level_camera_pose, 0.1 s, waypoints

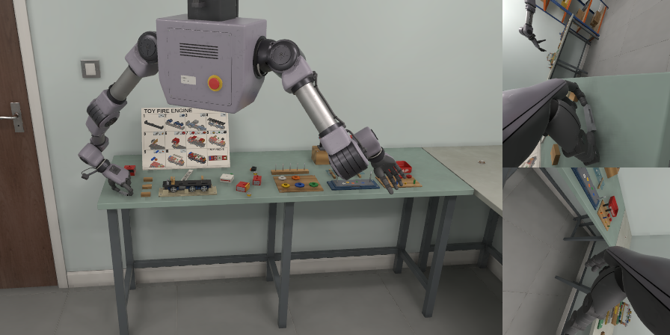R 521 742 1581, 47 76 -45, 35 30 89, 96, tips 15 -12 123, 26 105 124, 5 106 125, -16 106 122, -40 102 103. L -522 932 1893, 22 91 34, -91 6 42, 32, tips 15 -15 109, 24 -78 111, 5 -45 63, -12 -42 56, -28 -40 51. Base. Camera 934, 1 39 92, 100 -2 0
R630686645547576455535530589096t500500500i500500500m500500500r500500500l500500500 L370733723522591534409506542032t500500500i500500500m500500500r500500500l500500500 B500500500

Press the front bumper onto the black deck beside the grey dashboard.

R630685645 L370733723521592534409505541038t500505505i500495506m500501508r500501505l500501504
